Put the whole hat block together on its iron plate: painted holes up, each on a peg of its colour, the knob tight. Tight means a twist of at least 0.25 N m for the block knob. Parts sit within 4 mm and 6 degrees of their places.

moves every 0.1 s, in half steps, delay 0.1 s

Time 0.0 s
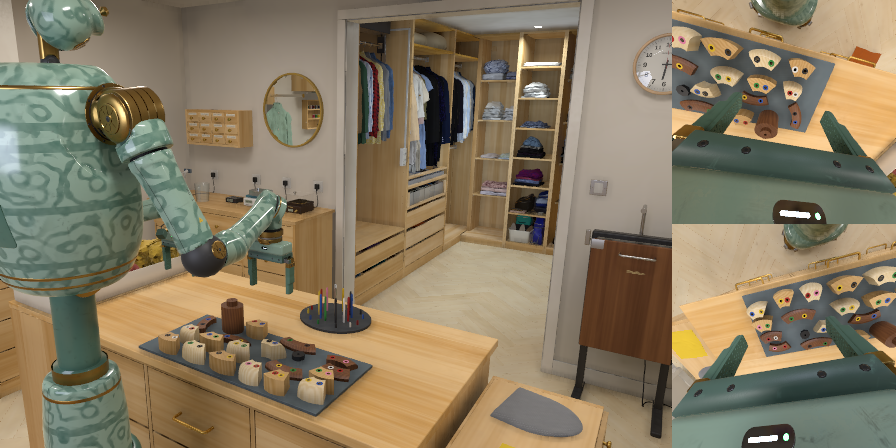C513 R460624579500600500415500552110e433581512 L382634637500600499415501553110e322582598

hold
R502496502
R507488509502494498500
R516472520507484493500
R526450533512476487500
R535430546516468484500
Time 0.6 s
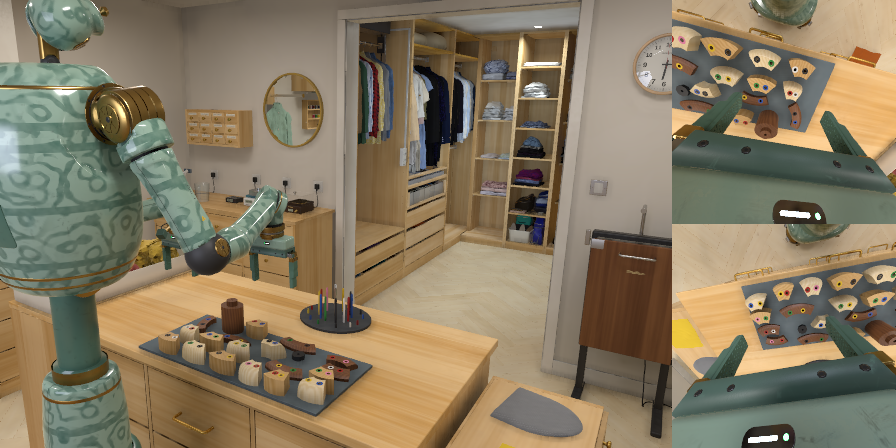C513 R462620582504600504411501545110e434580513 L382634637500600499415501553110e322582598

R542408555519458478500e535480526
R546386560519448472500e539476531
R545364564520440464500e547466531
R543342563519436456500e555456532
R539316561520432446500
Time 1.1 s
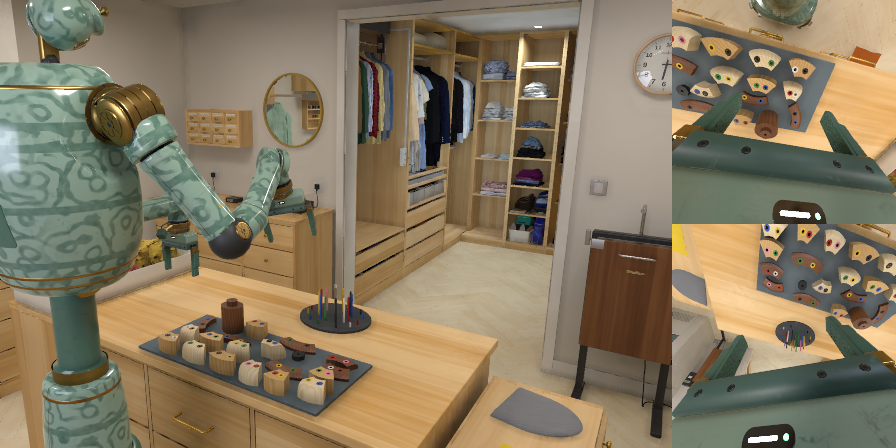C513 R474589598523594527403523501110e445574520 L382634637500600499415501553110e322582598

R534280556529438437500e578426521
R519274546546462449500e583410495
R503306530561490479500e576408466
R494346515566506505500e560414446 L498498498
R494368499564510519500e551412425
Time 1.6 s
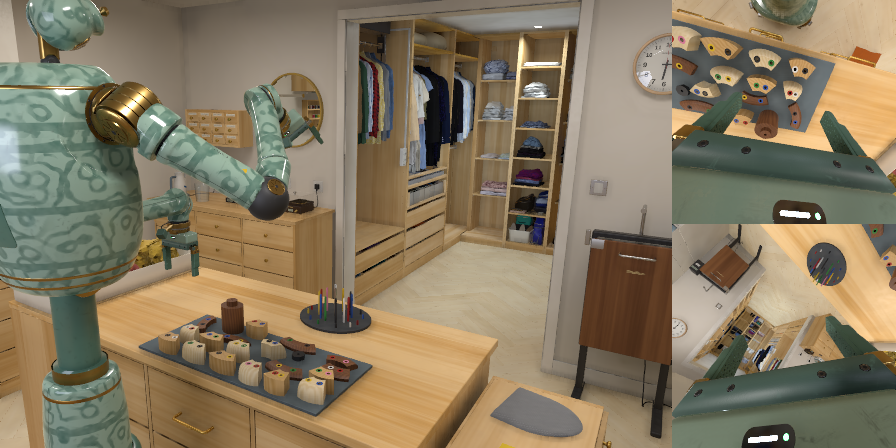C513 R479535610542561568423563490110e465553522 L382635638500600499415501553110e322582598

R502390478552510522500e541410408
R515414455538512520500e526412398
R522430444528514519500e512410395
R521438442522512517500e500406397
R512440447519510514500e489402404
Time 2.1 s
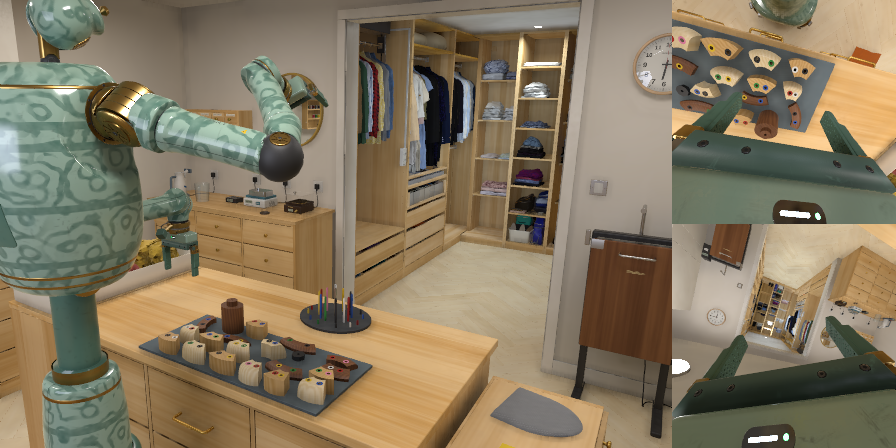C513 R482509600543539582415547522110e474528498 L382634637500600499415501553110e322581598

R503440452517510514500
R495444457515508512500e472408426
R488448464513506510500e465410434
R486452468513506510500e460416445
R483456474511504509500e457422453
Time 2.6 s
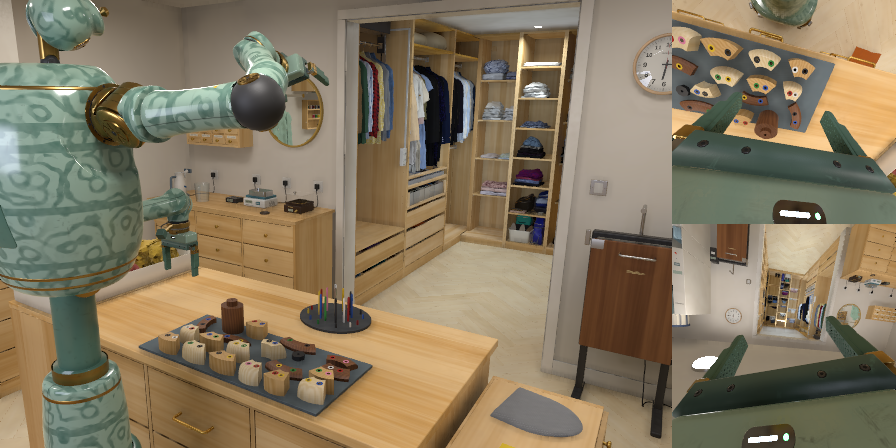C513 R482494588545531583412533535110e468503477 L382634637500600499415501553110e322582598

R480464480509502509500e458432463
R480470484507502507500e461442473
R483474488505502507500e464450478
R485480492503502506500e470458484
R487486494504502504500e477470489
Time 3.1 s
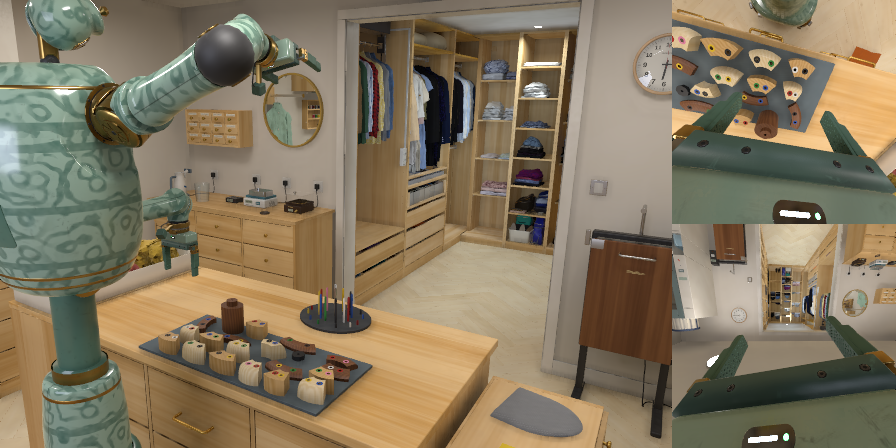C513 R477486584545529584411524540110e457485467 L382634637500600499415501553110e322582598

R490490497e485482492
R496494498e493492495
Re496496498
hold
hold
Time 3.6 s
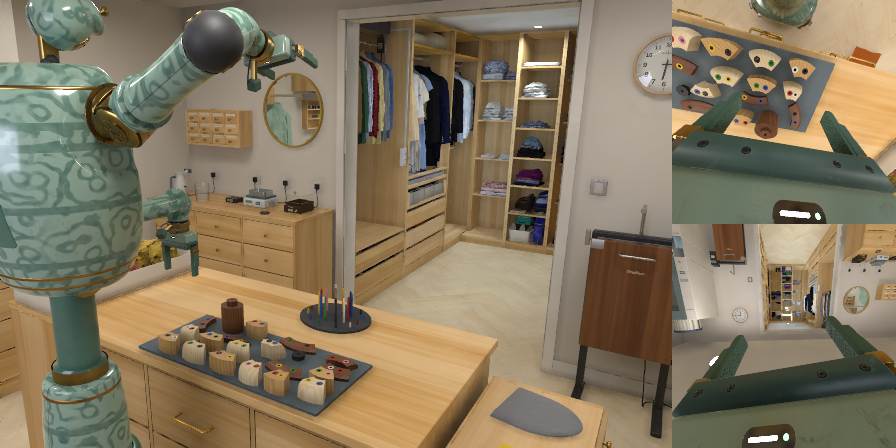C513 R475484583546528584411522541110e453480465 L382634637500600499415501553110e322582598

hold
L500500502
L499500510504500498500
L496498522508500499500
L492498535512502497500
L488498549516502498500e486500515
L485496565523502497500e482500516
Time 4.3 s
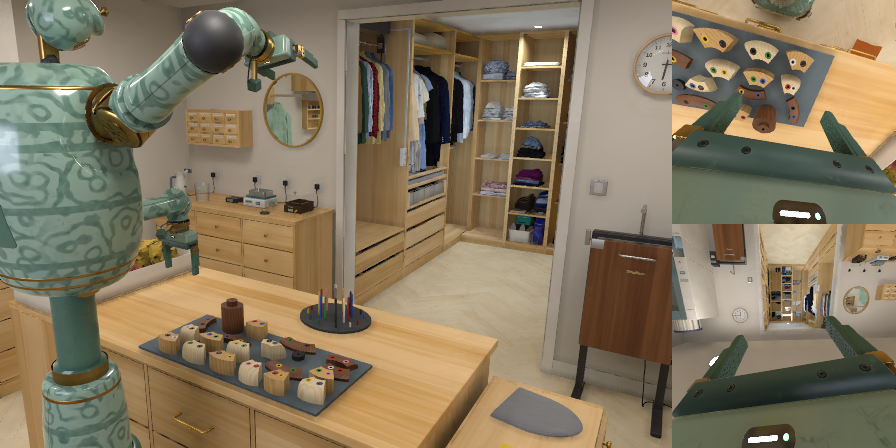C513 R475484583546528584411522541110e453480465 L381634642501600505415499553110e320582600

L483490579529504495500e475500523
L479482592535508496500e469498529
L476474604541510497500e464496532
L475464616547514497500e460494536
L474450626552520500500e455492539
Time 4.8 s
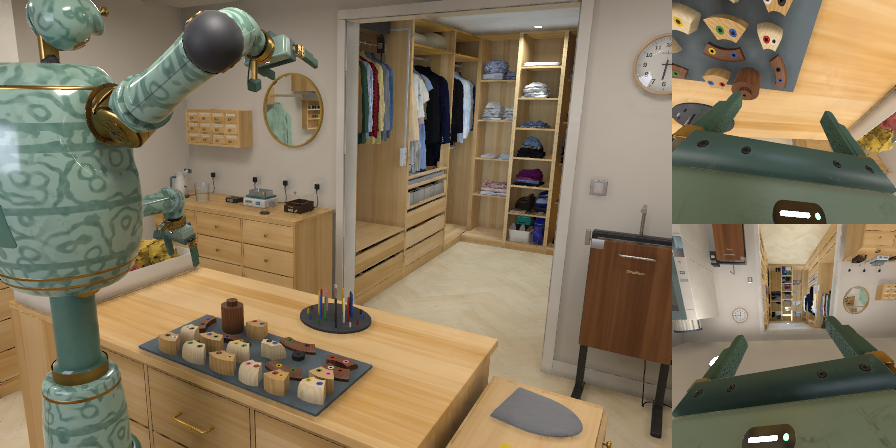C513 R475484583546528584411522541110e453480465 L376631665505595532418486555110e313581607

L473434632558524503500e451488543
L473416632564528505500e447484542
L474400626567534510500e443480542
L476382618573540516500e439474543
L482370603576546523500e437470543
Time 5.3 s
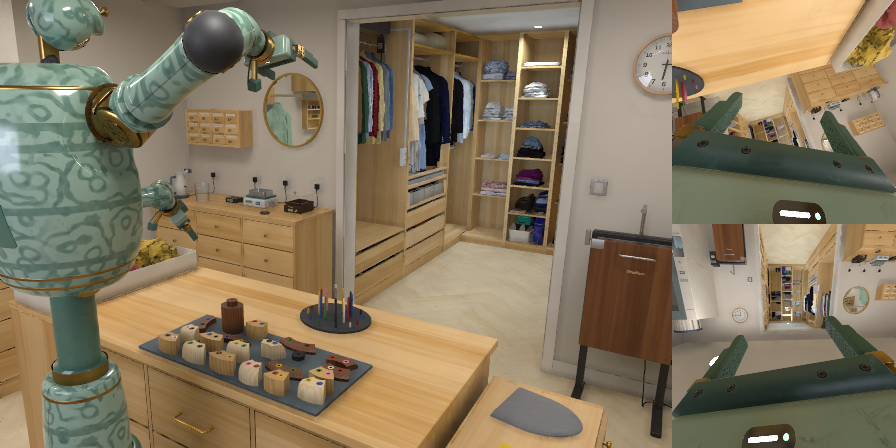C513 R475484583546528584411522540110e453480465 L369612700516565574433451557110e301577618

L488362585579550531500e433466543
L495360562580554539500e431460542
L502368534579556547500e429454538
L507382509578558553500e432450534
L510406487576560559500e432446529
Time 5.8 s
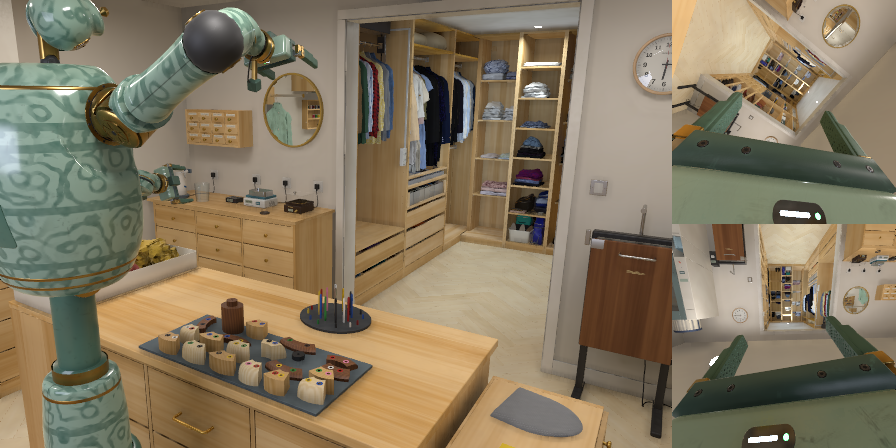C513 R475484583546528584411522540110e453480465 L367576721546513588479405524110e283567630

L516440468566562558500
L529484457542564551500
L539526456513562544500e486448533
L534550466490554539500e506450537
L514566481469542543500e518448540
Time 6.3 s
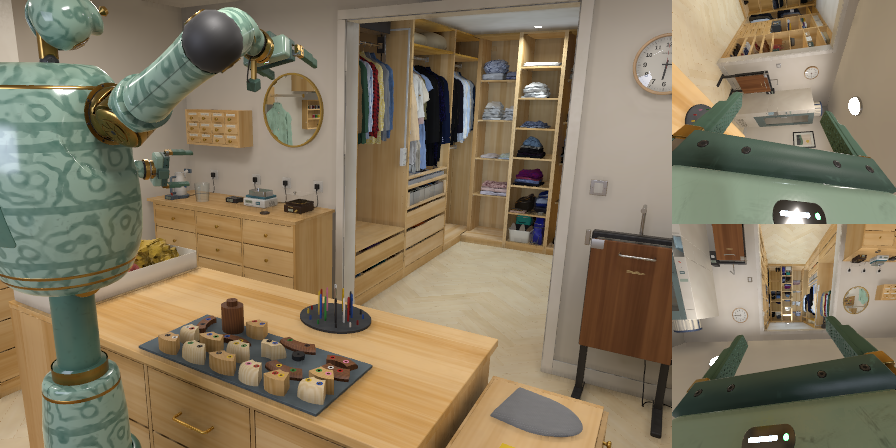C513 R475484583546528584411522541110e453480465 L374565713585508552524406474110e271552639

L486568498458530548500e524444541
L452568513456514553500e520440536
L423558523457498558500e516438532
L395546534457484562500e515438528
L377530540459472562500e517442526
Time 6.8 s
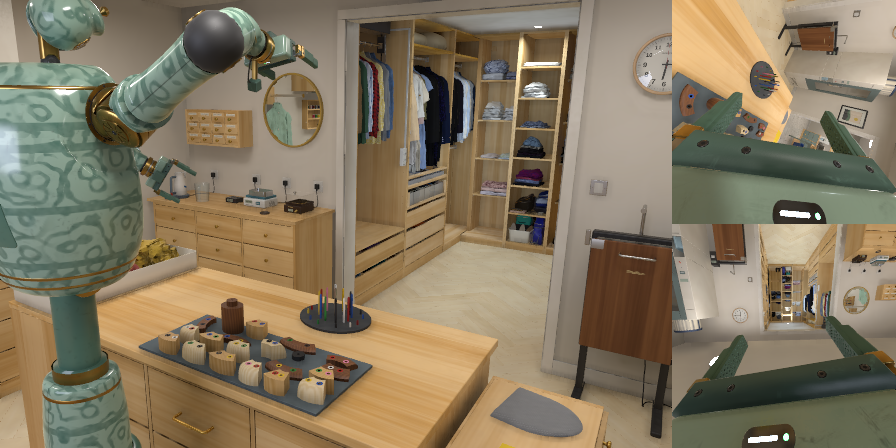C513 R475484583546528584411522541110e453480465 L367583713578558522560420498110e276538648

L364510543463460560500
L354492542469450557500
L351476537474444551500
L356462528479442546500
L365450521483440540500
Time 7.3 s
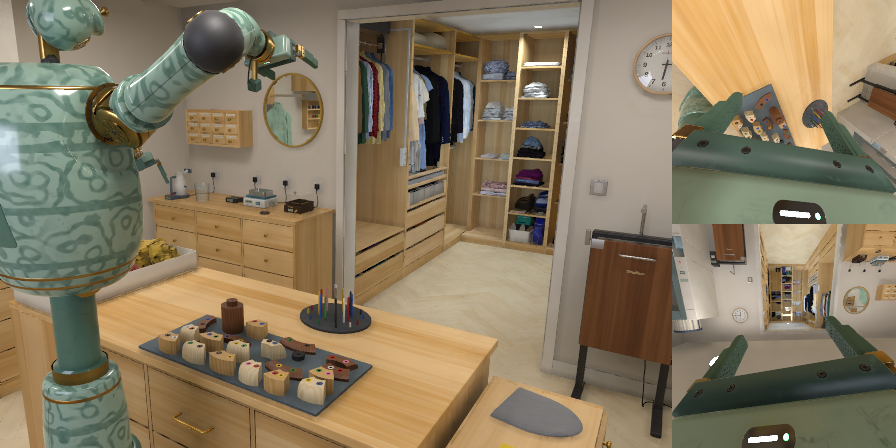C513 R475484583546528584411522541110e453480465 L330585725529594516582466547110e278522653

L376446512488440537500
L389444505492444531500
L403446501495448528500
L420452497496454522500
L436458495498460518500
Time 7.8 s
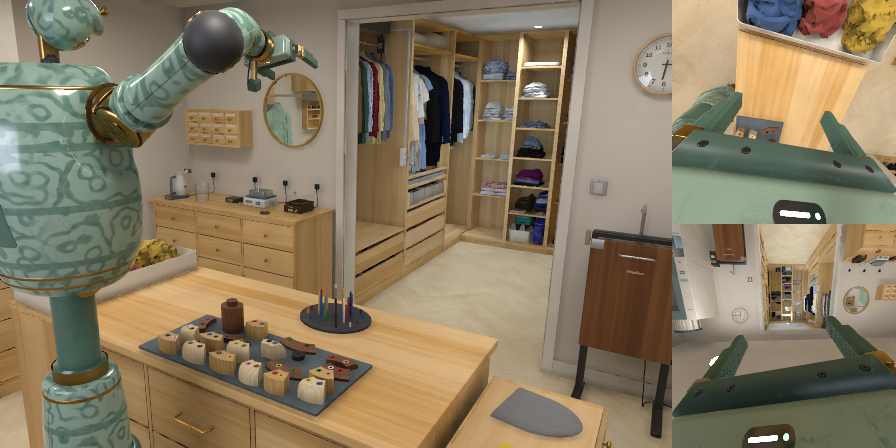C513 R475484583546528584411522541110e453480465 L297570728490599511550495586110e278511654

L450464494500468514500
L464474494501478510500
L478484496499486506500
hold
L500498500
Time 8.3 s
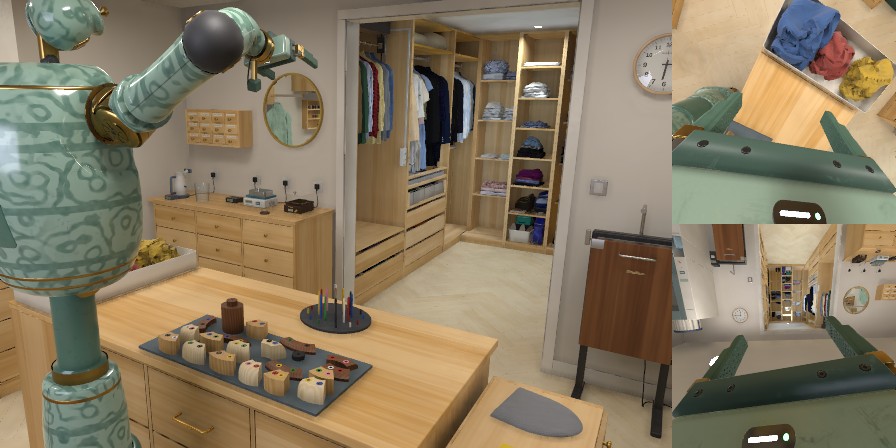C513 R475484583546528584411522541110e453480465 L284562727477597506525500597110e278506654

hold
hold
hold
L500498498
L500496498
hold
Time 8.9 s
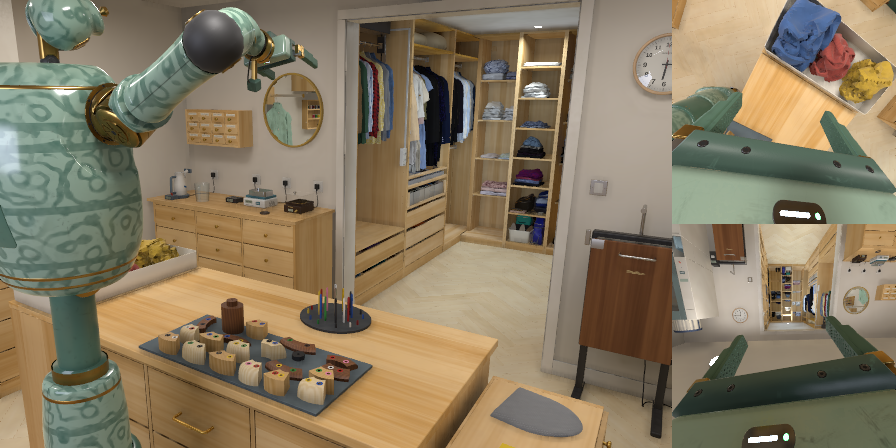C513 R475484583546528584411522541110e453480465 L284561727477597506525500597110e278506654

L500498500
hold
hold
B500499499
B501496491
B504489476
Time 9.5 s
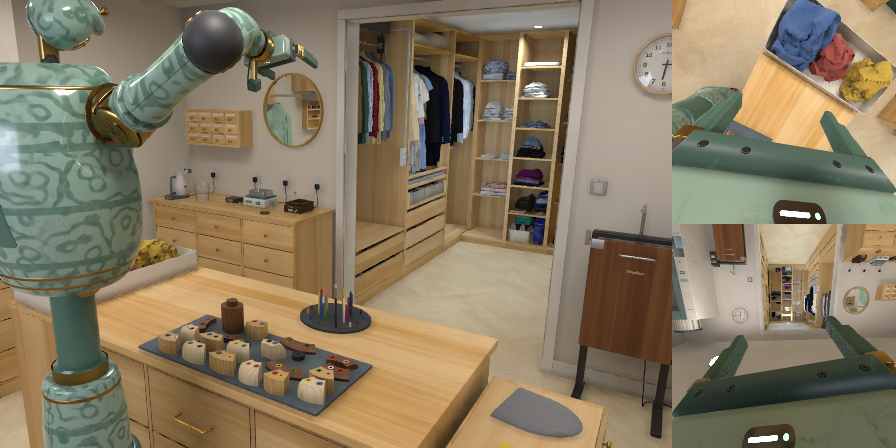C513 R475484583546528584411522541110e453480465 L285561728477597506525500597110e279506654

B506480461
B507473447
B508469438
B509466433
B509466433
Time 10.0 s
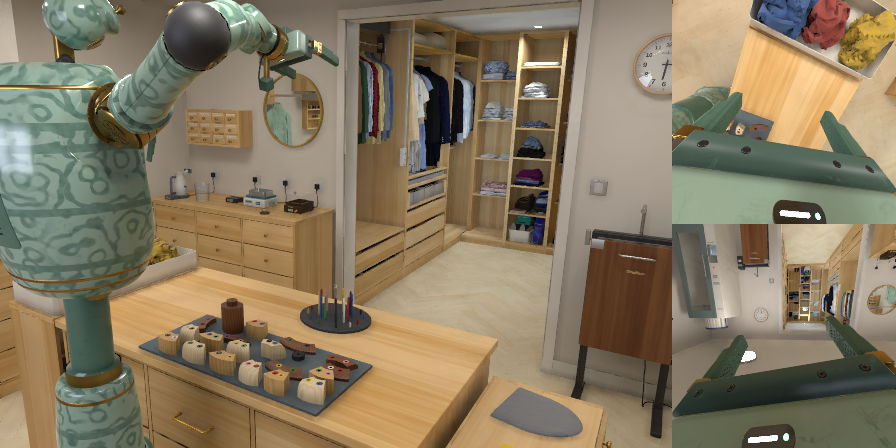C513 R491484558559528576419522554110e451480445 L327561732478597509540500592110e309506660

B508470439
B507474448
B506480462
B504489478
B502495489
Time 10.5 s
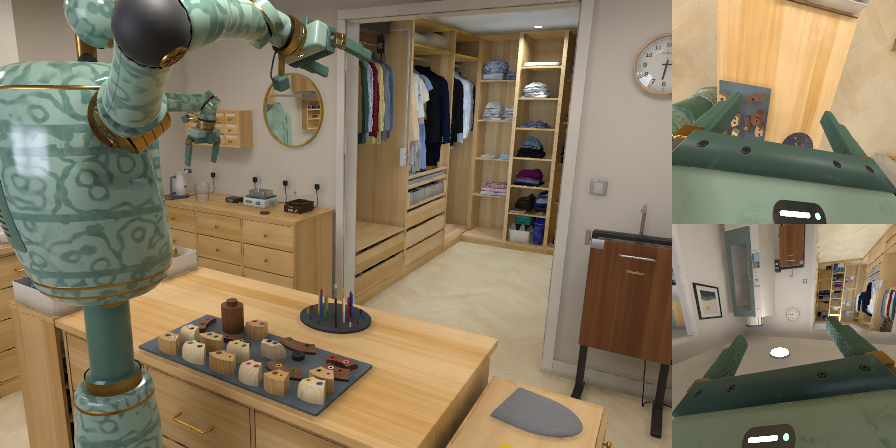C513 R507484521573528562432522570110e443480420 L382561725480597514558500581110e349506659

B505494485
B510489471
B514483456
B518478443
B520474435
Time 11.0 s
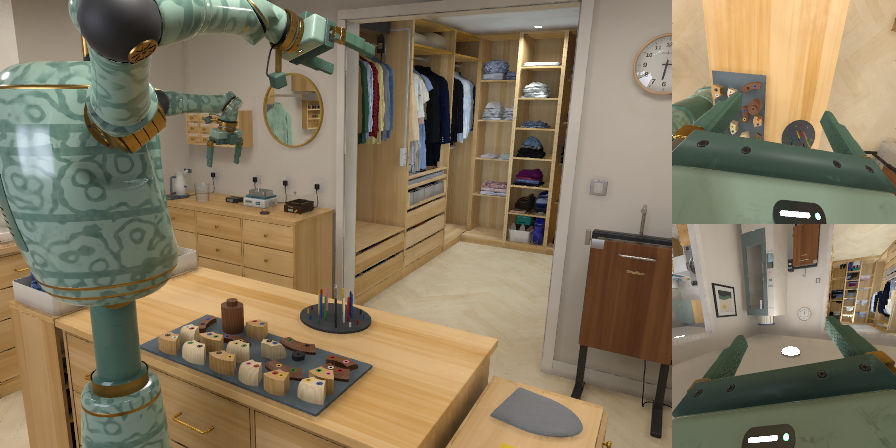C513 R509483508579528554440523576110e439480412 L405561723483597515566500575110e368506659

B521473433
B521474435
B519477440
B515481450
B511486465
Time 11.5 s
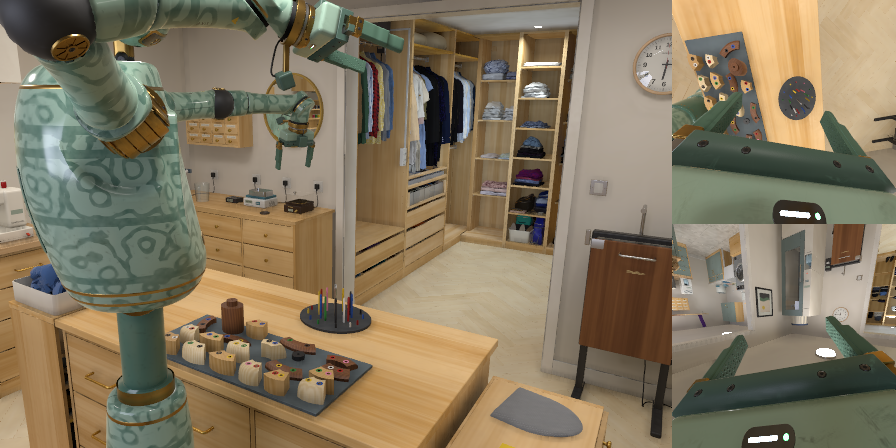C513 R519484468590528534459522589110e425480393 L469561702486597520582500557110e416506650

B506493482
hold
hold
hold
hold
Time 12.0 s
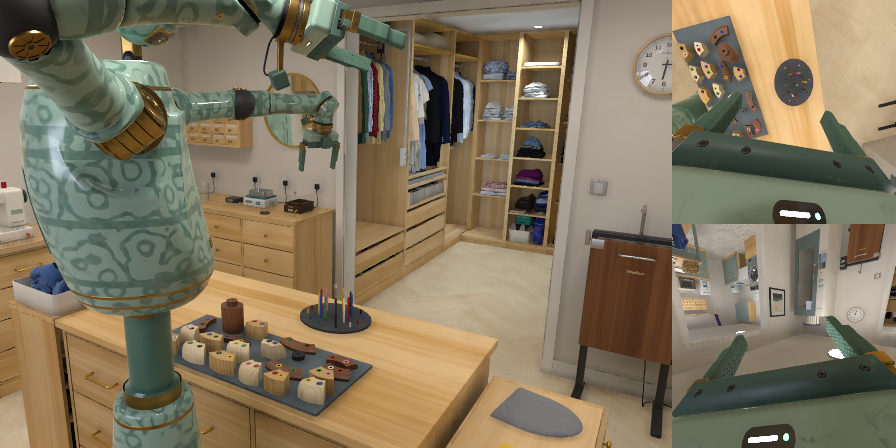C513 R519484457592528528465522591110e420480389 L485561694487597521586500551110e429506646

hold
hold
hold
hold
hold
